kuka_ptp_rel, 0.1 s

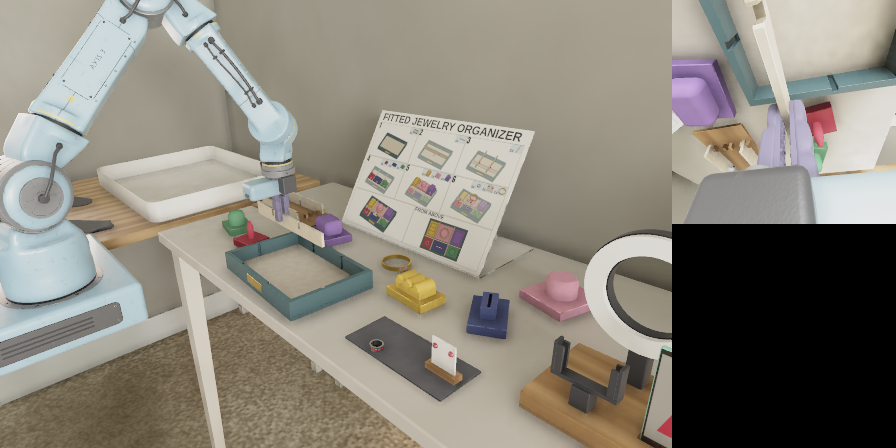R joints -14 38 -31 117 26 39 40, 507 -75 98, 2 0 -100, -100 4 -2, 5. Torso joints 490. Camera -28 -949 481, 57 73 -37, 78 -63 -5

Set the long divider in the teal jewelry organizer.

PTP_REL {A1 2.19, A2 -0.48, A3 -0.35, A4 1.52, A5 1.19, A6 -0.92, A7 -3.50}
GRIP(0.0)
